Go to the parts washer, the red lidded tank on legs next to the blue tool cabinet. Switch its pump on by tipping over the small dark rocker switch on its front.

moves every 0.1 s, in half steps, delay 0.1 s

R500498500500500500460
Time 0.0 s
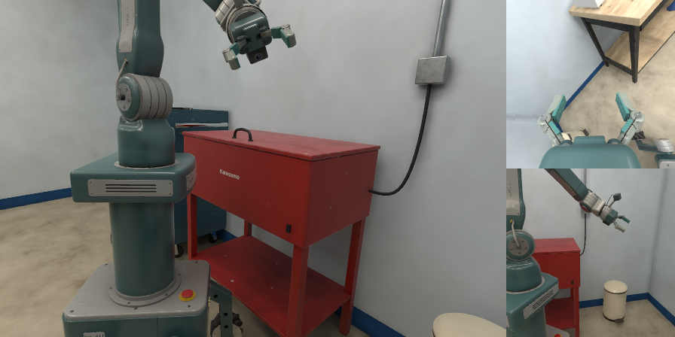C513 R500480348523549416408540498070

R503514511506496503460
R508540530516490504460
R514560544523486508460
R516572549527484509463
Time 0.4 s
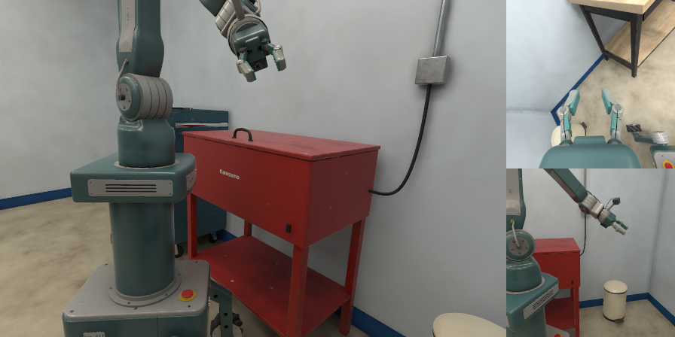C513 R502486353525555421407538497026

R516578552530482509500
R517578555528482511500
R515580556528482511500
R514580555530482509500
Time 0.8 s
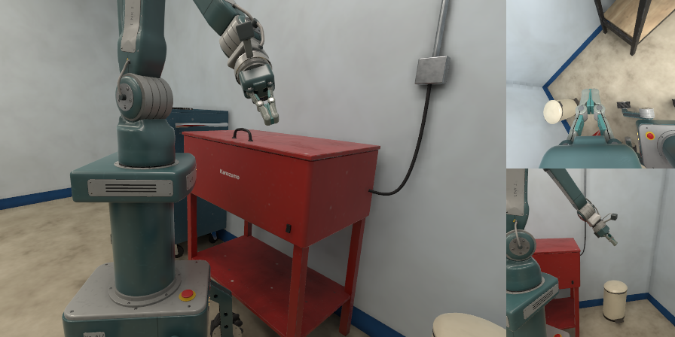C513 R506504365529573438405531492000

R512580556530482509500
R512580559528482508500
R512580559528482508500
R512580559528482508500
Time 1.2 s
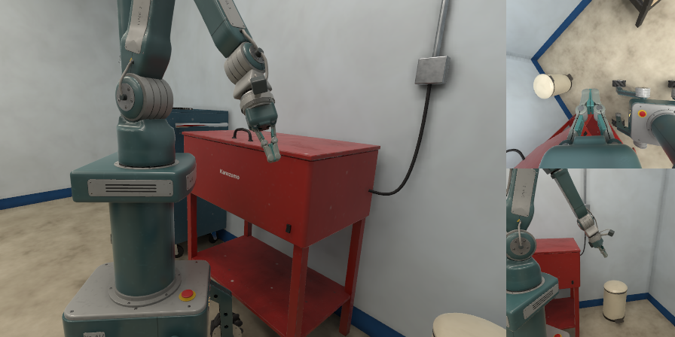C513 R509522377530586460405526485000

R512578559528482505500
R510578559528482505500
R510578562526482505500
R510578562526482502500
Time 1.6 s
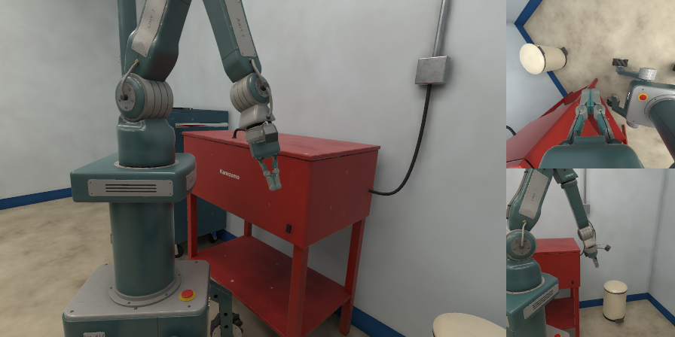C513 R512543393529595485406525476000

R508578564524482501500
R508576564523480500500
R510574565521480498500
R510574565520480497500
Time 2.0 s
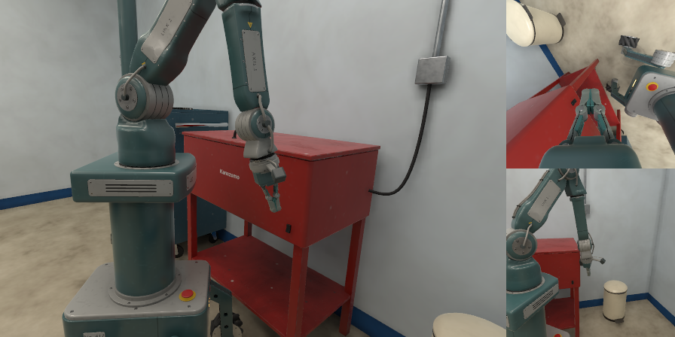C513 R514558405529596504410529468000

R510574565518480493500
R510572565515480490500
R510564559513480490500
R508554552510482490500
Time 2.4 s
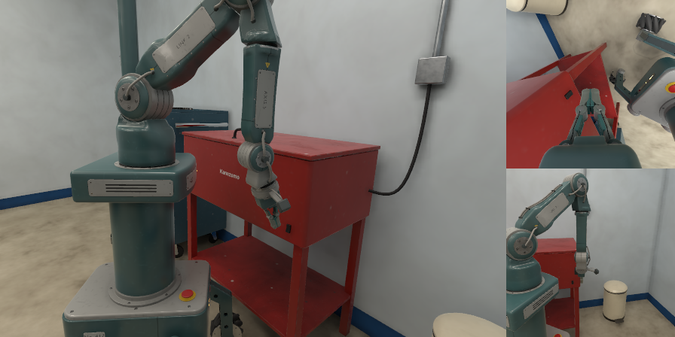C513 R517575420531593521417537459000

R505538538506486491500
R503522523503492494500
R503508511503496497500
hold
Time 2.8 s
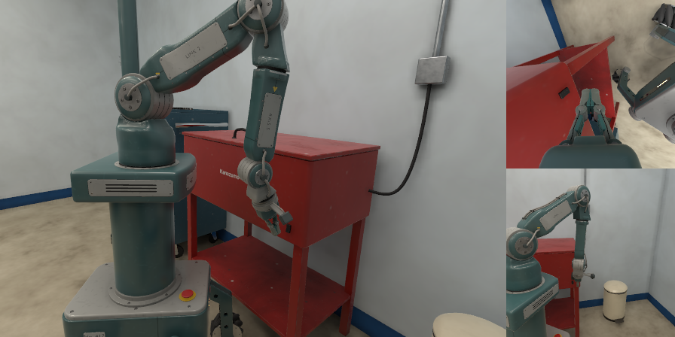C513 R518583427534590527423543453000

hold
R497498500
R497498500
R500502506500498497500
R509520528501492493500
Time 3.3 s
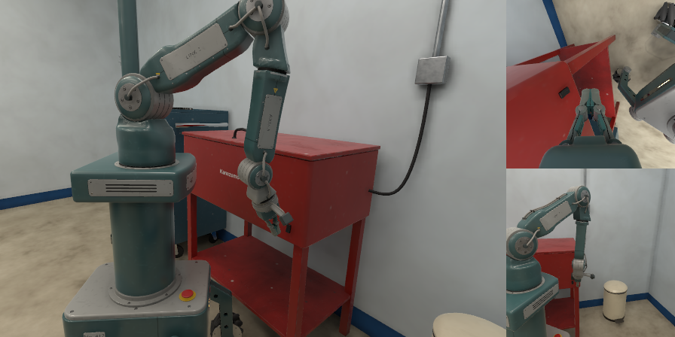C513 R518584428534590528424544453000

R516536549503484489500
R519536555503482486500
R519528549501486487500
R518518539501490490500
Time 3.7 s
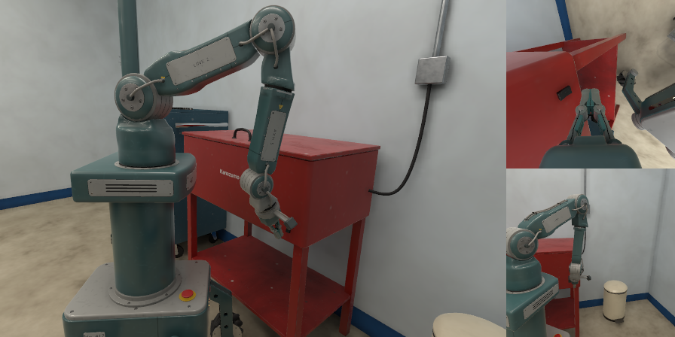C513 R522591438538586533433550446000

R519508529501494493500
R516502521
R514498514500498500500
R513496512
